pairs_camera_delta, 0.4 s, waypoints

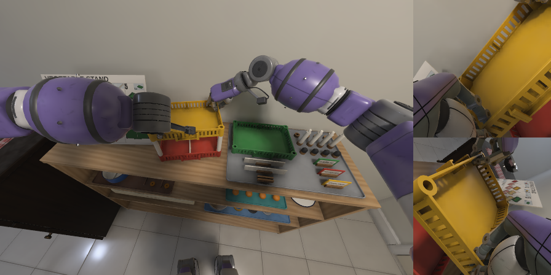R 45 -128 573, -8 25 97, -99 5 -10, 0, tips 17 40 124, 26 53 126, 7 54 125, -11 43 55. L -159 -13 476, -31 58 75, 10 81 -58, 0, tips 15 -39 124, 25 -52 125, 3 -53 125, -10 -43 56. Base. Head -4 50. Camera 529, 0 -64 -76

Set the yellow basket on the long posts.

R: position x=+0 y=-5 z=-4 rotation rx=+0.1 ry=+0.0 rz=-0.1 grip=+3 thumb thumb_x=+0 thumb_y=-3 thumb_z=+0 index index_x=-1 index_y=+2 index_z=+0 middle middle_x=+2 middle_y=+3 middle_z=+0 ring ring_x=+0 ring_y=+0 ring_z=+0 | L: position x=+0 y=-4 z=-5 rotation rx=-0.1 ry=+0.0 rz=+0.0 grip=+3 thumb thumb_x=+0 thumb_y=+2 thumb_z=+0 index index_x=-1 index_y=-4 index_z=+0 middle middle_x=+2 middle_y=-3 middle_z=+0 ring ring_x=+0 ring_y=+0 ring_z=+0 | base forward=+0 left=+0 turn_left=+0.0 | head pan=+0.1 tilt=-0.1
